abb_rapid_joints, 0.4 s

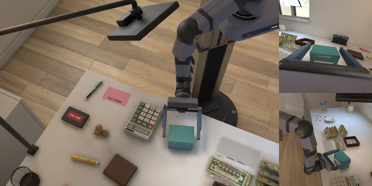R joints 75 92 95 131 92 -5, 385 -400 90, 90 -42 -4, -42 -91 0, 128. Torso joints 887. Camera 782 -645 1187, -51 12 -85, 32 95 -6
MoveAbsJ [74.6,91.8,94.8,130.5,91.8,-4.8], vmax, fine, tool0;
g_MoveTo 128.0;
Set_torso [886.8];

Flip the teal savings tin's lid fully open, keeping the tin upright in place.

MoveAbsJ [71.0,96.8,86.2,134.4,93.6,-1.9], vmax, fine, tool0;
